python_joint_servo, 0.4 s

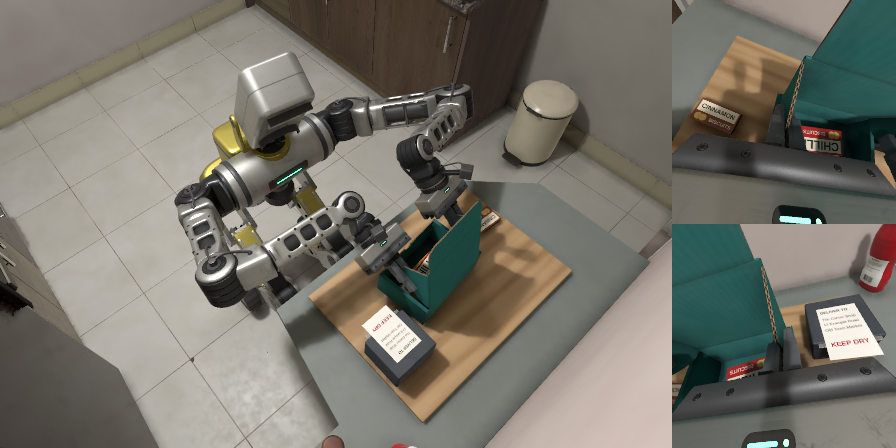R joints 112 17 -91 105 -132 83 87, 531 21 126, 90 10 -43, 11 -99 -1, 2. L joints 112 45 -80 111 -111 96 72, 507 193 137, 71 13 -69, 19 -98 1, 2. Torso joints 95. Base. Camera 779 -350 1025, -44 32 -84, 62 78 -3
right.servo_j([1.963, 0.290, -1.583, 1.836, -2.301, 1.442, 1.522])
right.gripper.move(0.002)
left.servo_j([1.960, 0.787, -1.394, 1.940, -1.931, 1.680, 1.264])
left.gripper.move(0.002)
torso.move(0.095)
base.move(0.000, 0.000, 0.000)

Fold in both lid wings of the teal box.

right.servo_j([1.932, 0.308, -1.716, 1.989, -2.632, 1.466, 1.722])
right.gripper.move(0.000)
left.servo_j([1.914, 0.860, -1.450, 2.177, -2.196, 1.628, 1.409])
left.gripper.move(0.000)
torso.move(0.094)
